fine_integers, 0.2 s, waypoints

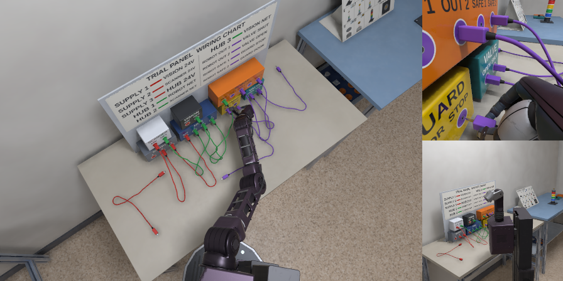R 68 -814 45, 45 -44 -78, -72 -70 -2, 3, tips 13 27 105, 13 49 106, 5 38 53, -9 36 47, -19 35 43. Base. Camera 85 -105 1322, 7 -38 -92, -99 -16 -1
6753,-81391,4487,25367,-10787,9022,349,1331,2727,10475,1321,4891,10558,543,3780,5276,-854,3626,4716,-1871,3529,4281,0,0,0

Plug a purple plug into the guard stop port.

7394,-81995,4499,25273,-11078,9106,0,1385,3917,10127,1526,3667,10130,538,3806,5359,-867,3553,4787,-1844,3531,4273,2,-1,-2
